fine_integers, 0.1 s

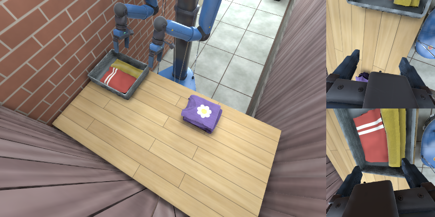R 393 -231 225, 39 0 -92, -92 0 -39, 94. L 394 28 226, 38 -1 -92, -92 1 -38, 94. Base. Camera 938 417 977, -35 -23 -91, -49 87 -3
39300,-23142,22520,-19985,20033,-4037,9400,39404,2781,22636,-19988,20202,-4086,9400,0,0,0

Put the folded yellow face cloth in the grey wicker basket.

38489,-20897,24375,-19571,19621,-4655,9400,38545,6639,24437,-19607,19692,-4617,9400,2,9,-1
